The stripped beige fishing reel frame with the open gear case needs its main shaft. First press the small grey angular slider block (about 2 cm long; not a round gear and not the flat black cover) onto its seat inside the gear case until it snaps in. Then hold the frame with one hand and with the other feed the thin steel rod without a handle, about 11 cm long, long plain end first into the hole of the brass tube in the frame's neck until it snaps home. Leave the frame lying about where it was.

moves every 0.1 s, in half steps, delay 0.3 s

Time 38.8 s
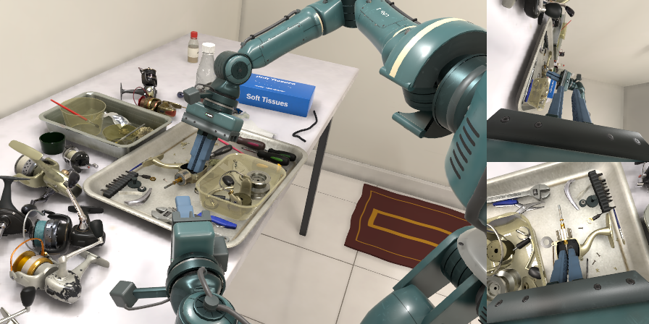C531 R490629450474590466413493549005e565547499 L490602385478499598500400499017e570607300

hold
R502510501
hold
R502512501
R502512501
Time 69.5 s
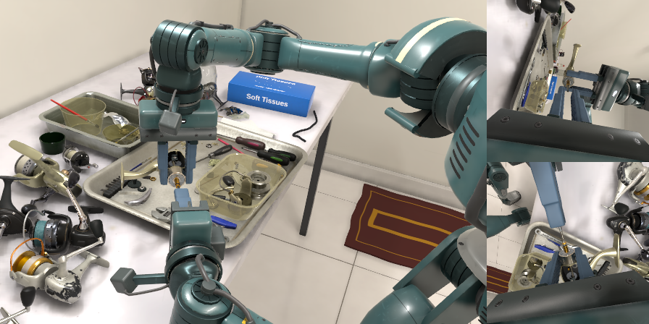C531 R485606404501600500403501477028e519568469 L488602391478499598501400499014e569608306

hold
L500500500
hold
L500500500500500500487
hold
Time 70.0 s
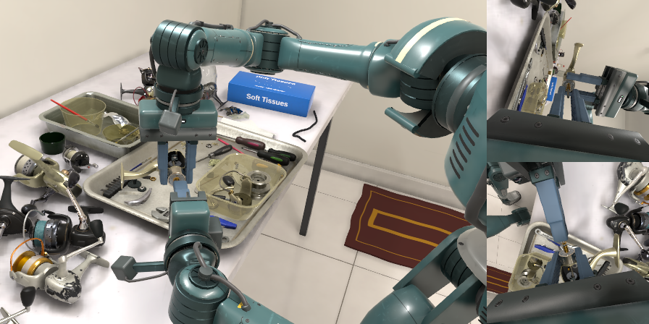C531 R485606404501600500403501477028e519568469 L488602395478499598501400500014e568607310

L500500500
hold
hold
hold
hold
hold
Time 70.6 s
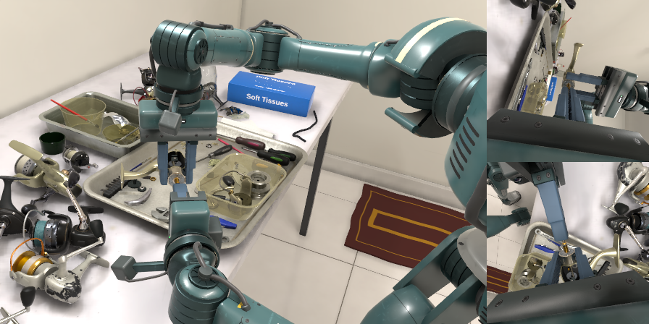C531 R485606404501600500403501477028e519568469 L487602395478499598501400499002e568607310

L499500502
L498500504
L497500505
L499500506
hold
hold
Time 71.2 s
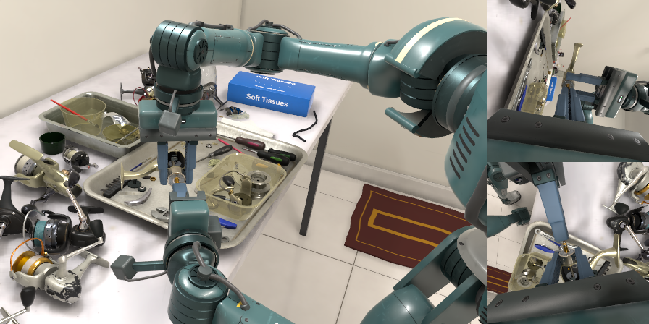C531 R485606404501600500403501477028e519568469 L487602396478499598501400499002e567607310

hold
L499500506
L498500508
L498500510
L498500510
hold
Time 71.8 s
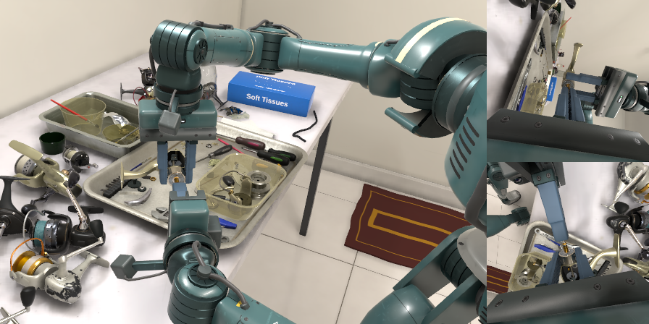C531 R485606405501600500403501477028e519568469 L487602396478499598501400499002e567607310

hold
L500500509
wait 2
L500500504
L501500503
L501500498
L502500496
L503500495
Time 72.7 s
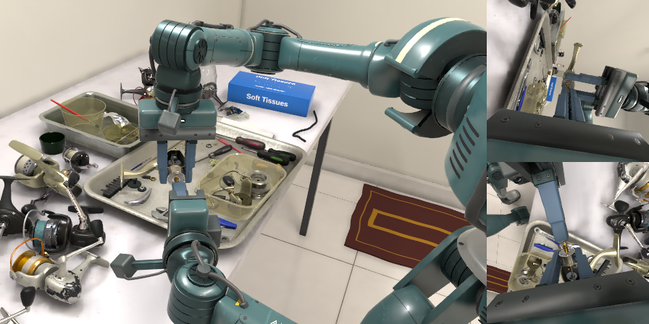C531 R485606405501600500403501477028e519568469 L487602396478499598501400499002e567606311

L503500495
hold
hold
hold
hold
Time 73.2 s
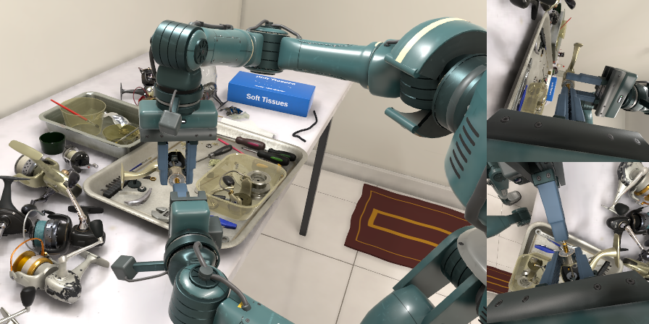C531 R486606404502600499403501477028e519568469 L487602395478499597501400500002e568607310

hold
L500502496500502500514
hold
hold
L502498501
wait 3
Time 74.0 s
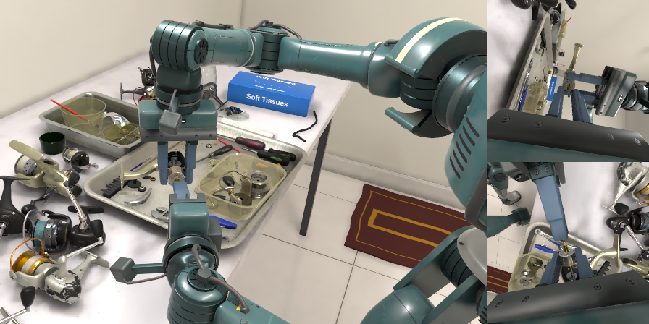C531 R485606404501600500403501477028e519568469 L488602395478499598501400500016e568607310

R495500515 L502500486
R492500532500502500500 L506500468
R494504546501510498500 L511500452
R497510554501522498500 L514500445
R500518566502534496500 L514500440
R501522575503544495500 L512500440
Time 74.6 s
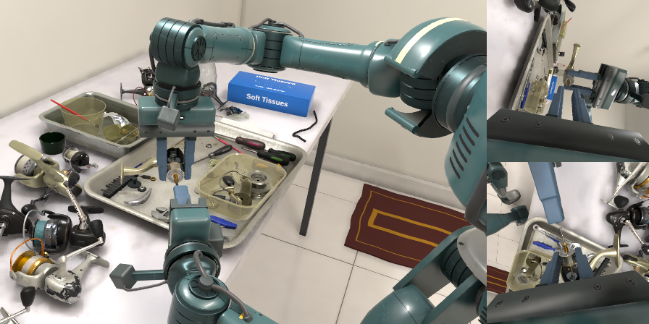C531 R484606408501600499402501478028e520568471 L488602391478499598501400500016e568607307

R501522580503548493500 L512500440
R501522580503548493500 L514500440
R503526579504548495500 L514500440
R503528574504546495500 L514500445
R502538558503536495500 L511500457
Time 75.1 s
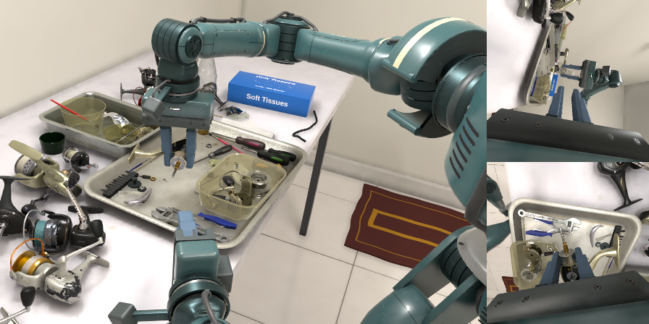C531 R485611427506600500401506513028e530566481 L492602375478500598501400500016e574609297

R500548538502524496500 L506500468
R501554518501512498500 L503500484
R499554506
R499544502 L500500500501500498500
R500534500
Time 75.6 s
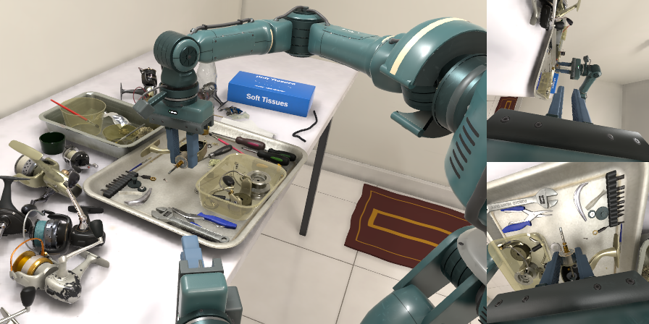C531 R485621442510599500411509544028e538563488 L494602363478500598501400500016e578610289

R501522498 L500500500
R501516498
hold
R498502499500500500512
hold
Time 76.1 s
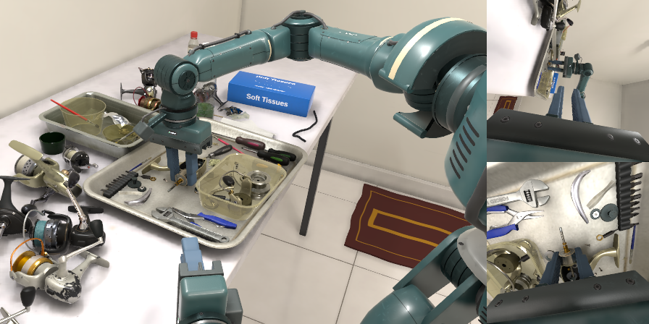C531 R485631442510599500411509544028e538565488 L495602363478499598500400499016e578610289

hold
hold
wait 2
R500486500
R502470501
R502454501
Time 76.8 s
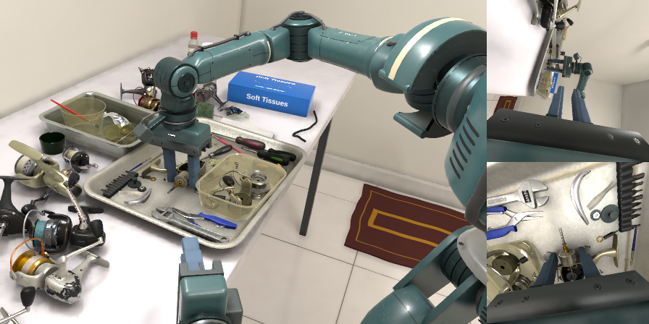C531 R485631442510599500411509544040e538565488 L495602363478499598500400499016e578610289

R505446503
R511436505
R518430508
R522432510
R521440512500500500500
